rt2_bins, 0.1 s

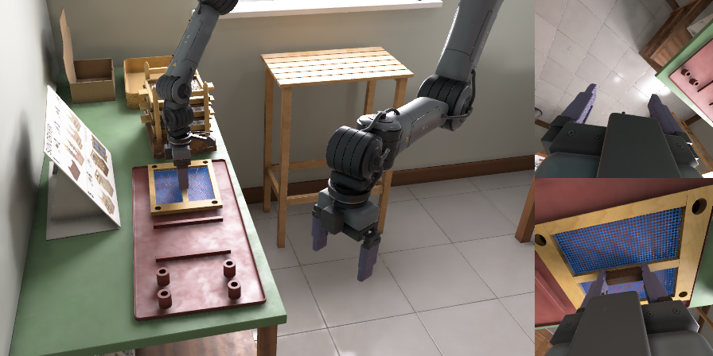R 380 -409 40, 0 0 -100, -50 -87 0, 59. L 545 339 309, 0 0 -100, 0 -100 0, 94. Base. Camera 1156 809 947, -57 -62 -53, -74 67 2

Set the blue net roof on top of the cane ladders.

0 128 128 138 128 128 128 120 128 128 128 128 128 128 0 128 128 128
